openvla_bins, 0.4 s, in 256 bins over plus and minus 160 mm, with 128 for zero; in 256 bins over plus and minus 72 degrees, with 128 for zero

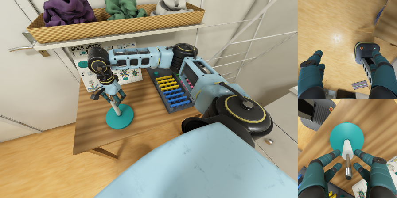R -170 4 506, -3 59 81, -89 -38 25, 31, tips 19 -24 131, 19 24 132, -19 23 131, -19 -23 131. L -483 250 229, 0 59 81, 79 -50 36, 112, tips 19 66 131, 19 -66 131, -19 -66 131, -19 66 131. Base. Head -38 54. Camera 570, 0 -59 -81

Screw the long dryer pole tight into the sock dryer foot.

125 127 129 128 115 110 71 128 128 128 128 128 128 128 128 128 128 128 128 128 128 128 128 128 128 255 128 128 128 128 128 128 128 128 128 128 128 128 128 128 128 128 128
